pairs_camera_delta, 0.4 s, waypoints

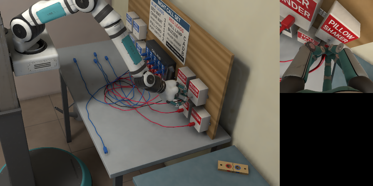R 204 21 1678, 73 31 61, 16 79 -59, 5, tips 0 -9 141, 6 -2 139, 5 8 141, -3 13 143, -11 -10 143. Base. Camera 1201, 5 -80 -60

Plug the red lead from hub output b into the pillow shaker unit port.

position x=-1 y=-1 z=+0 grip=+10 thumb thumb_x=+0 thumb_y=+18 thumb_z=-14 index index_x=-23 index_y=+7 index_z=-21 middle middle_x=-17 middle_y=-23 middle_z=-24 ring ring_x=+14 ring_y=-29 ring_z=-26 little little_x=+29 little_y=+18 little_z=-27 | base forward=+0 left=+0 turn_left=+0.0
